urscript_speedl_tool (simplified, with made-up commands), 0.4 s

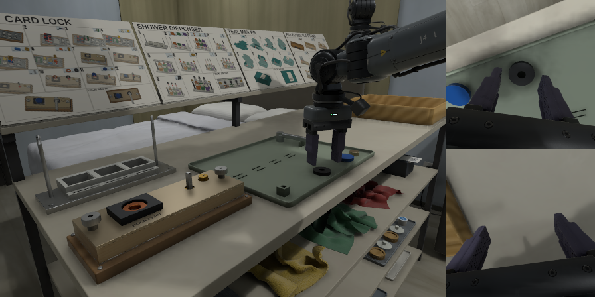R 494 49 1113, 0 100 0, -73 0 -69, 94. L 231 228 647, 0 100 0, -97 0 -23, 54. Base. Camera 271, -1 29 96, 100 3 0

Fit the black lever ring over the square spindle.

right: speedl(in_tool([0.000, 0.000, 0.000, 0.00, 0.00, 0.00]), a=5)
right: rq_move(0)
left: speedl(in_tool([-0.001, 0.001, 0.017, 0.00, 0.00, 0.00]), a=5)
left: rq_move(108)
set_base([0.000, 0.000, 0.000])
